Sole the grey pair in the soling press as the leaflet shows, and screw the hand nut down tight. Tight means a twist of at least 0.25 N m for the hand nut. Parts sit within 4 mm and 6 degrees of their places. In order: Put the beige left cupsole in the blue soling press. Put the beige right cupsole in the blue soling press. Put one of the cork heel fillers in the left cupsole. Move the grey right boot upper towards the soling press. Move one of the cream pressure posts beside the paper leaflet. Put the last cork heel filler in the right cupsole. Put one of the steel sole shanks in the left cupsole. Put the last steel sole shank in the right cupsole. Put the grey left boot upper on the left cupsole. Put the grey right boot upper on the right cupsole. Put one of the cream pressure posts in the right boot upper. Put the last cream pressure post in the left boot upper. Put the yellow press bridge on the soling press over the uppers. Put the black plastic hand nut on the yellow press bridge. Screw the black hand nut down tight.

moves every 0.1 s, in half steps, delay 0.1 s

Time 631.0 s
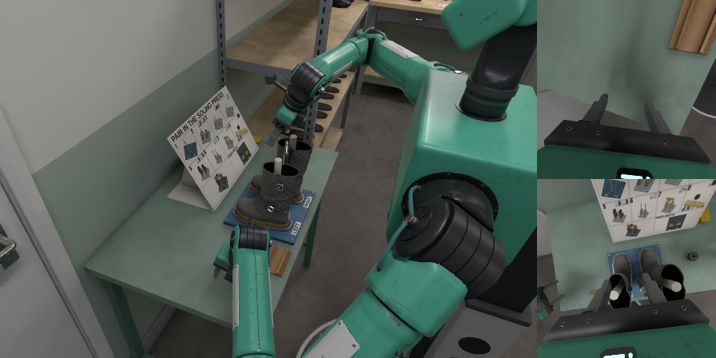C539 R509648484463592513536501593060e588601548 L483710399475595519591530471067e508667297

R477520605504500505500
R479524604502500506500
R483528603503500508500
R486534601503500508500
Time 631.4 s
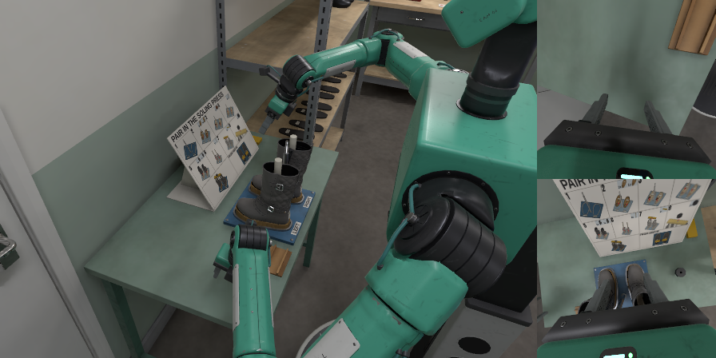C539 R504652507460590515536501593060e603602550 L483710399475595519591530471067e508667297

R488540600502500506500
R491542597502500506500
R492546596502500506500
R491548594502500506500
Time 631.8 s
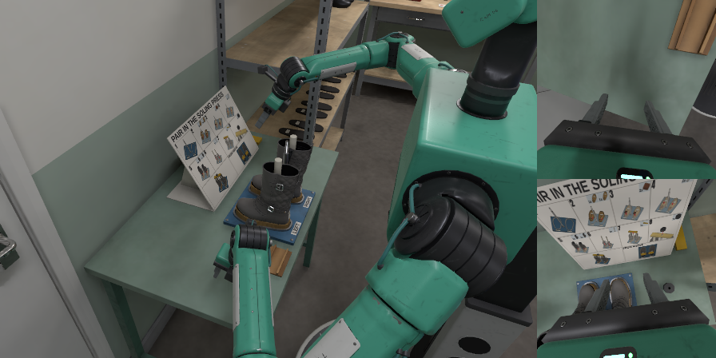C539 R501661530456588516535501594060e613604551 L483710399475595519591530471067e508667297

R492548596502500506500e510506500
R491548594502500506500e503506500
R488546594502500506500e497510500
R487544592504500505500e484512499
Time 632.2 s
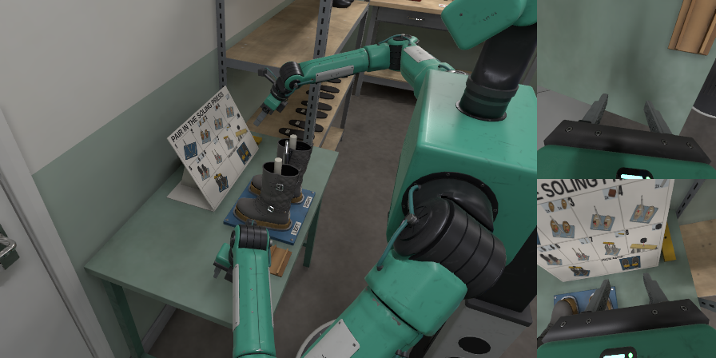C539 R499672552452586517535501594060e616606551 L483710399475595519591530471067e507668297

R486544594504500505500
R481544594503500508500
R480544593
R479546591502500506500
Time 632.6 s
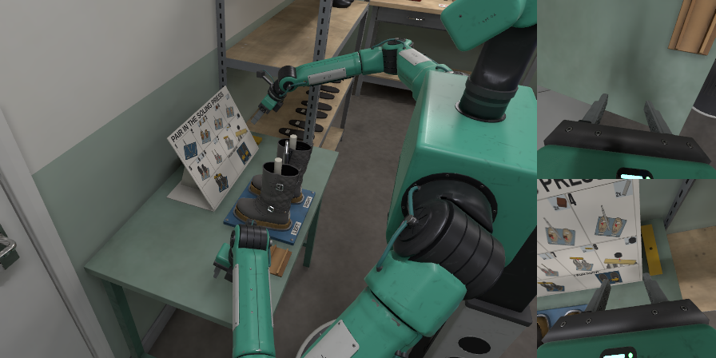C539 R496682574449584519535500594060e612609550 L483710399475595519591530471067e507668297

R476552588503500508500
R477562583
R482574562502500506500
R487586535502500506500
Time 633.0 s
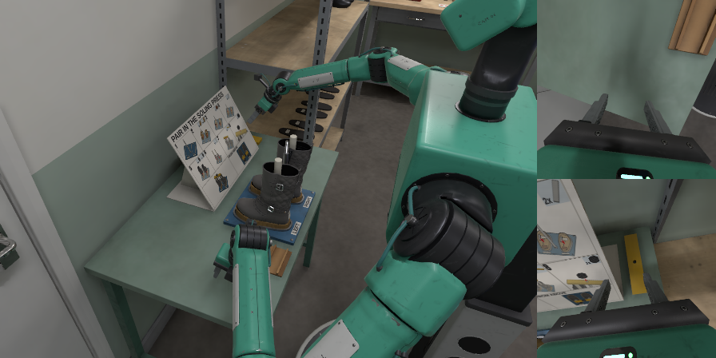C539 R491695594445581520535500594060e602617549 L483710399475595519591530471067e507668297

R494584515502500506500
R497568502
R499542496502502503500
R500516493
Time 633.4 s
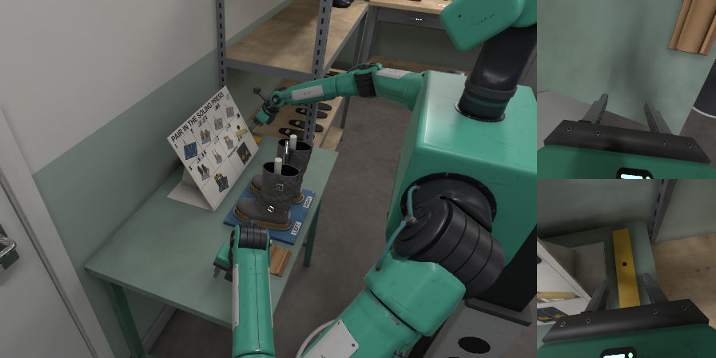C539 R490712600443579521535501594060e593629544 L483710399475595519591530471067e507668297

hold
hold
hold
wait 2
R496494495
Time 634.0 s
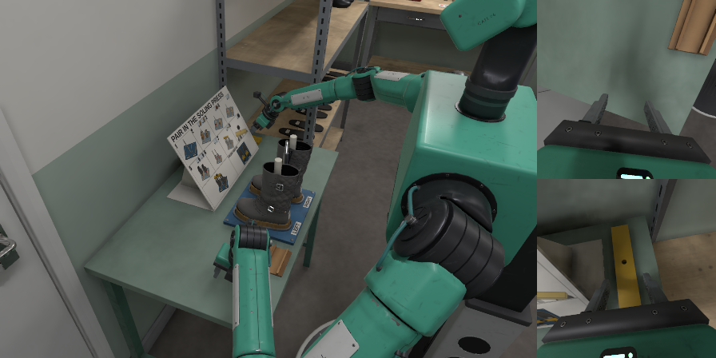C539 R490715600442579522536500593060e593630543 L483710399475595519591530471067e507668297

hold
hold
hold
R499508498
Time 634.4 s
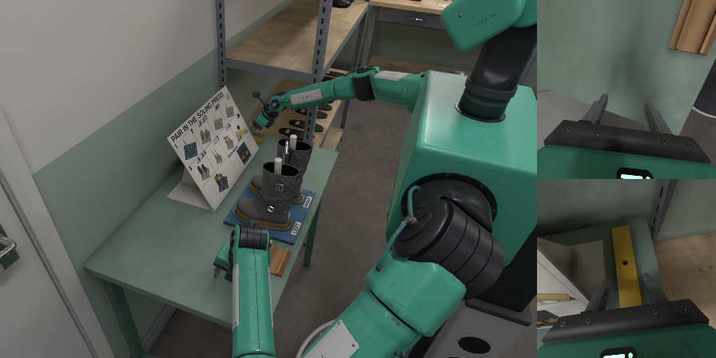C539 R489714600442579522536500593060e592630543 L483710399475595519591530471067e507668297

R494520499
R493528498501502502500
R497528500
R500522497
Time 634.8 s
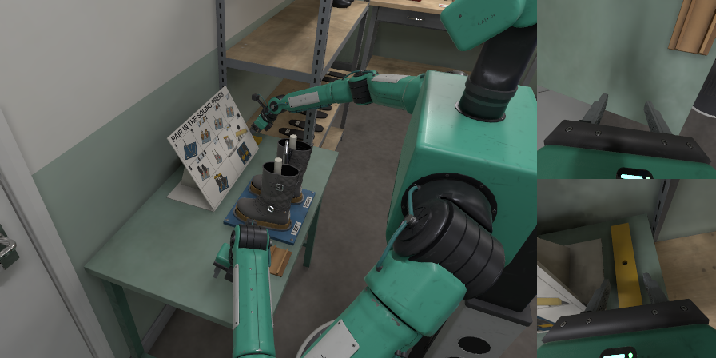C539 R488719600442578522536500593060e589633541 L483710399475595519591530471067e507668297

R503514498
hold
hold
R500496497
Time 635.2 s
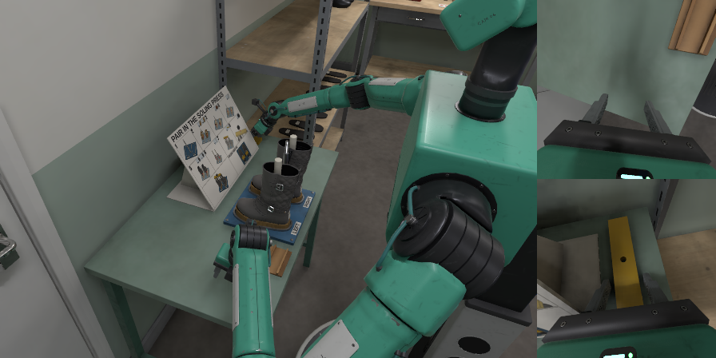C539 R488723600442578523537500593060e588636540 L483710399475595519591530471067e507668297

R500496497500500500460
R500496497500500500460
R502496499500500500460
R500496497500500500490
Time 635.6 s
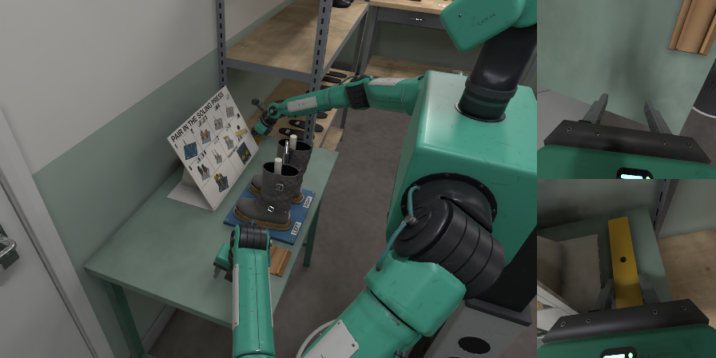C539 R488723600442578523536500593044e587636540 L483710399475595519591530471067e507668297

R503490498500500500490
R503478498500500500490
R510458500
R523442500
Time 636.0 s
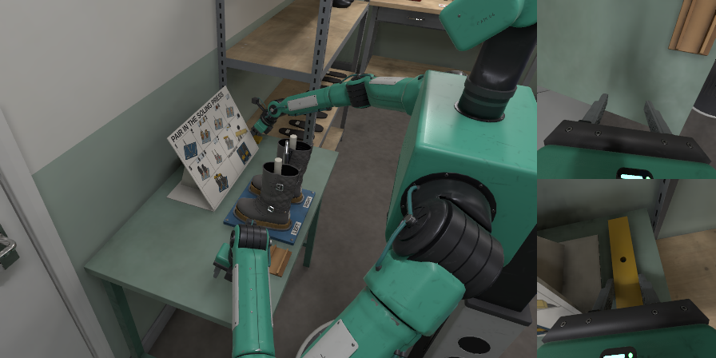C539 R488721600442579522536500593044e588635540 L483710399475595519591530471067e507668297

R528444501
hold
hold
R498496497
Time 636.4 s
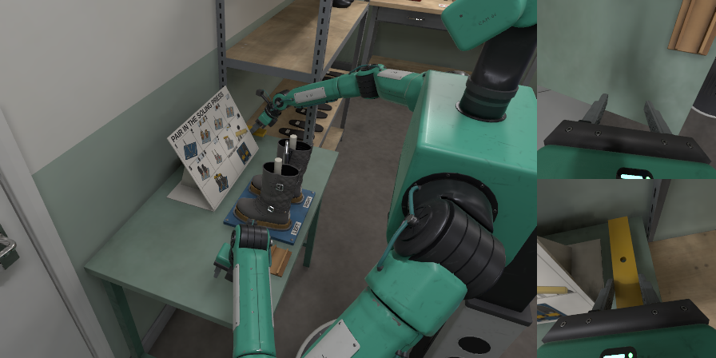C539 R492713600442578522536500593044e596628545 L483709399475595519591530471067e507668297

hold
hold
R503492498502500503500
R503492498
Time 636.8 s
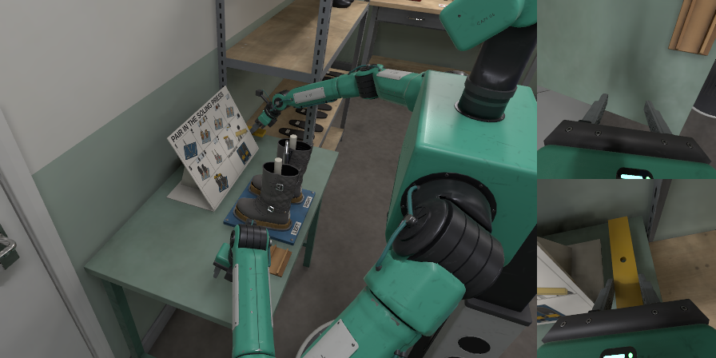C539 R492713601442578522536500593044e595629545 L483710399475595519591530471067e507668297

hold
hold
R520474493
R539454488e546458521
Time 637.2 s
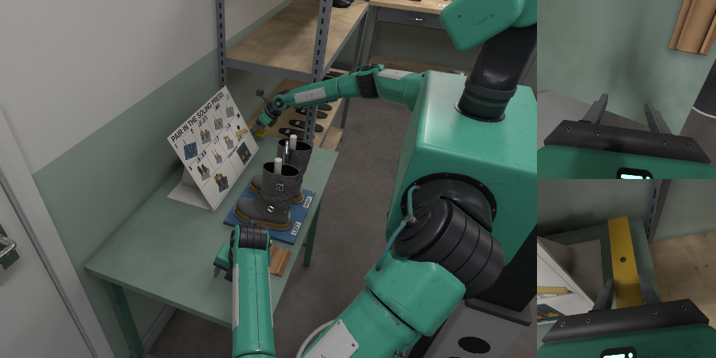C539 R492712600442578523536500593044e596628545 L483710399475595519591530471067e507668297

R556432485
R567422479
R572414476
R570414470500498500500
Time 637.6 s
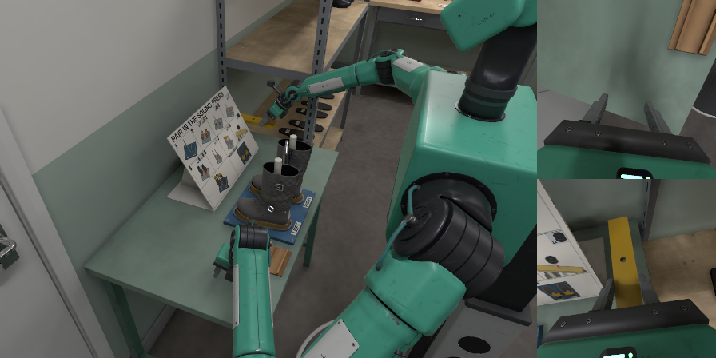C539 R505698597442578523536500593044e611617549 L483710399475595519591530471067e507668297

R564412462500490500500
R558414454498482501500
R547420447498474501500
R535430441501466502500
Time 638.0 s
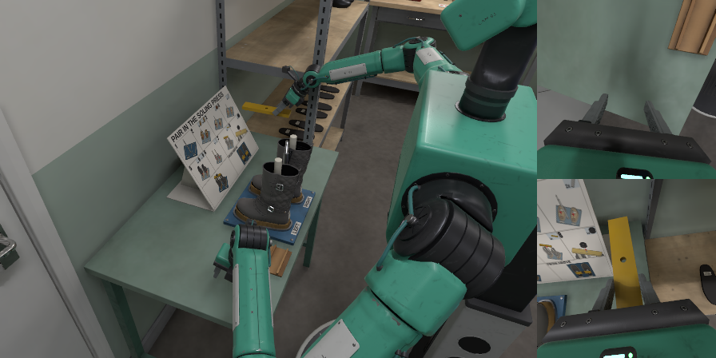C539 R518681589440578517527500596044e631606549 L483710399475595519591530471067e507668297

R520440434501462502500
R508446428500460500500
R499452423498460501500
R494458419500460503500
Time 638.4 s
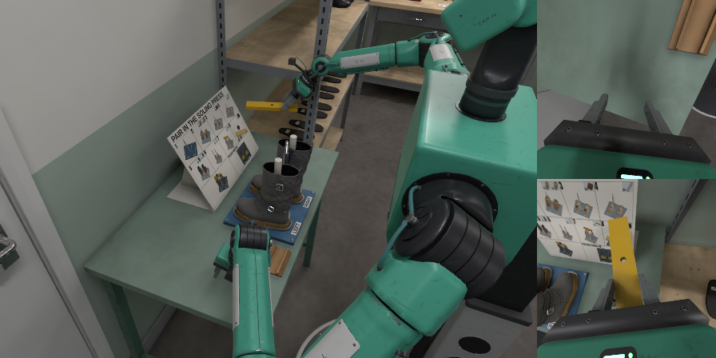C539 R521669575438578500499499600044e641601547 L483710399475595519591530471067e507668297

R488462418501462502500
R486466418500462500500
R483468415498462501500
R484470416498462501500
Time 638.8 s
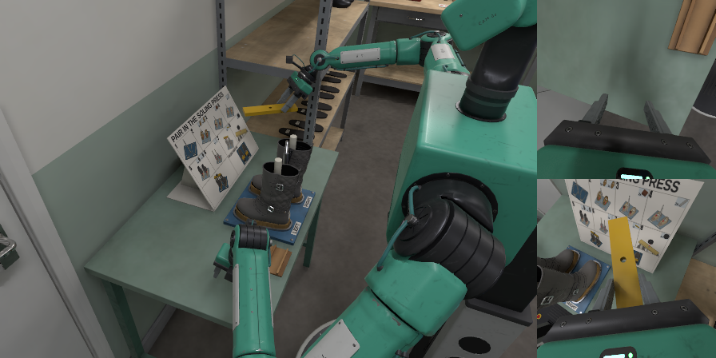C539 R519662558440578483471499596044e641601547 L483710399475595519591530471067e507668297

R486470415500460500500
R487470417500462500500
R490468417500462503500
R496466418498462501500e468502507
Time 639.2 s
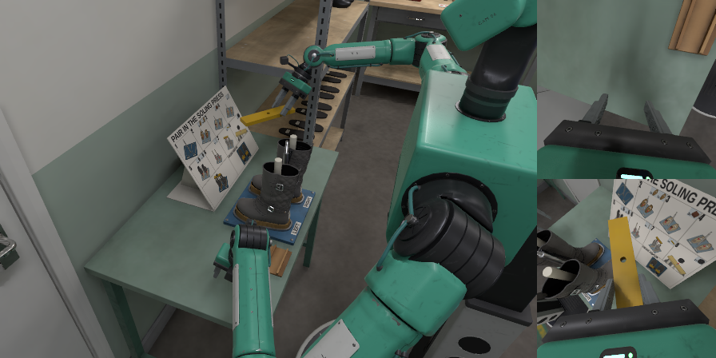C539 R515657540448579467445499583044e636602549 L483710399475595519591530471067e507668297

R501466419500462500500e469500506
R501464419498462501500e469500506
R504466419498462501500
R505464421500462500500
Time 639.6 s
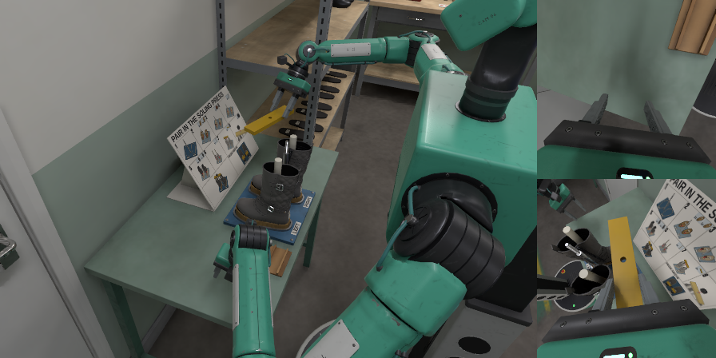C539 R515650523460579453423499564044e630602550 L483710399475595519591530471067e507668297

R509466423500464500500
R510470427498466501500
R509486446497472500500
R507502467499480498500
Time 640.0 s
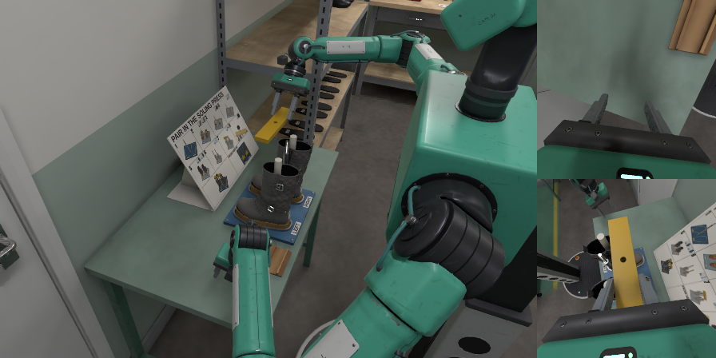C539 R516644507474579445409499541044e623603551 L483710399475595519591530471067e507668297

R504504482
R502500493498498501500
hold
hold
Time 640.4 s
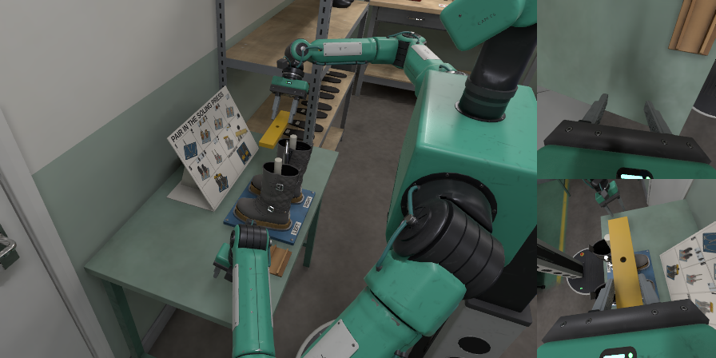C539 R517646504478579443406500535044e620604551 L483710399475595519591530471067e507668297

hold
hold
R500498497497500500500
hold
R500498497
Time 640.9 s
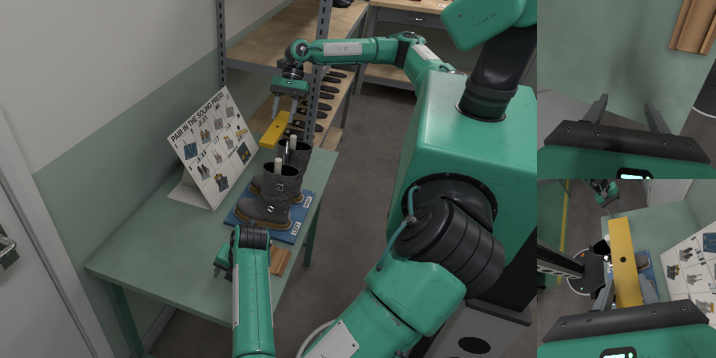C539 R517646504479579442406500535044e620604551 L483710399475595519591530471067e507668297

hold
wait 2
R510496487
R521496474
R526496468
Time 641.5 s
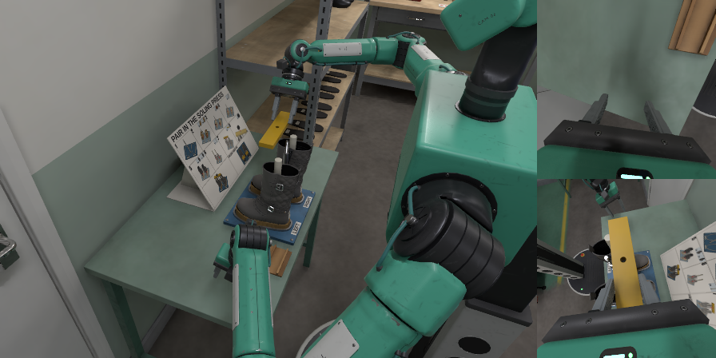C539 R517646504479579442406500535044e621604551 L483710399475595519591530471067e507668297

R526498468500500503500
R525500471
R522502473497502502500
R516506481
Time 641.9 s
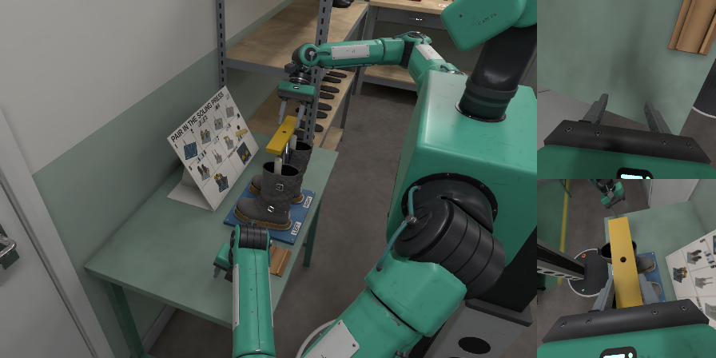C539 R522647497478579443406499535044e625603550 L483710399475595519591530471067e507668297

R507508490
hold
R503498498
R503496498
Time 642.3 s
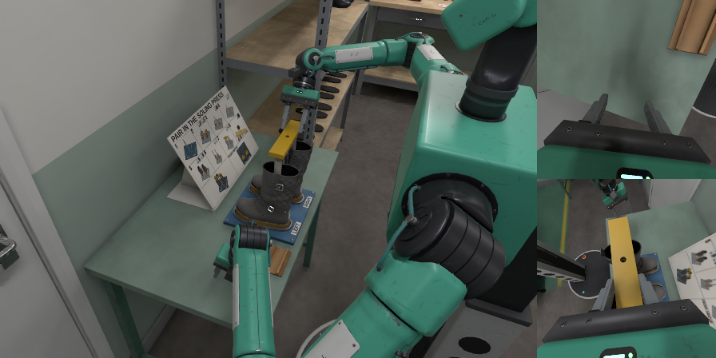C539 R524649495477578442407499536044e627604550 L483710399475595519591530471067e507668297

hold
hold
hold
R502498496
R503502498
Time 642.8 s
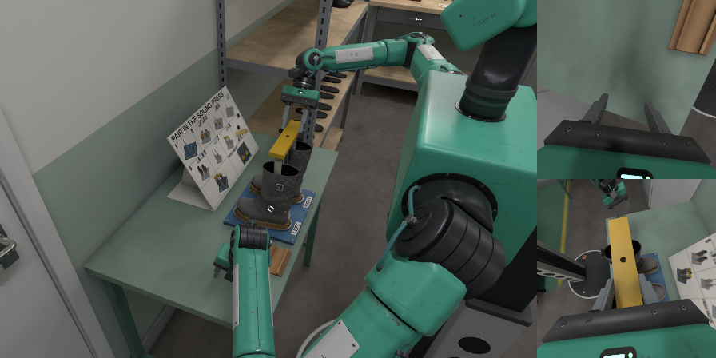C539 R524649495477578442407499536044e627604550 L483710399475595519591530471067e507668297

R503506498
R502512496
R502516496
R500516497
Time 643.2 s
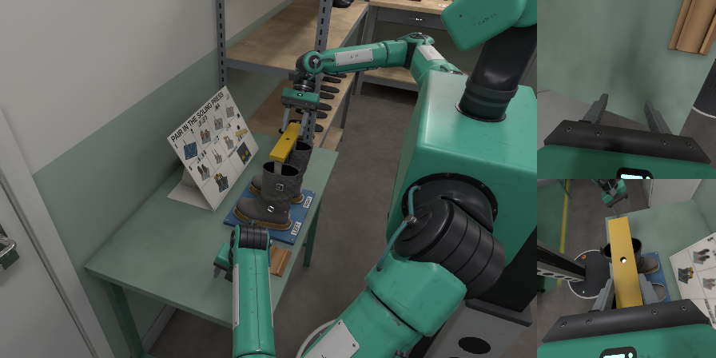C539 R525652495477578442407499536044e627604550 L483710399475595519591530471067e507668297

R502512499
R502508499
R502504499501500502500
R502500496
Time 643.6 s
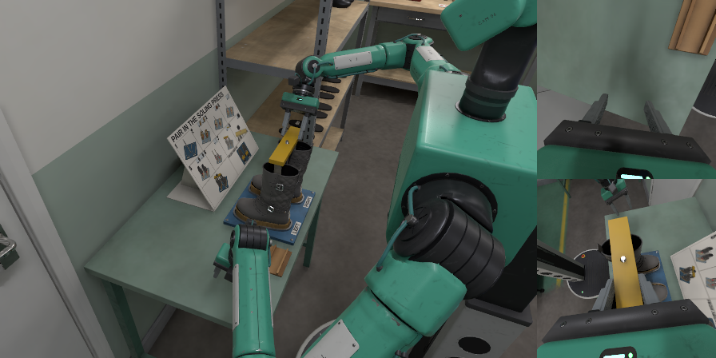C539 R525655495477578442407499536044e627605550 L483710399475595519591530471067e507668297

hold
hold
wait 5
R502496496500500500514
hold
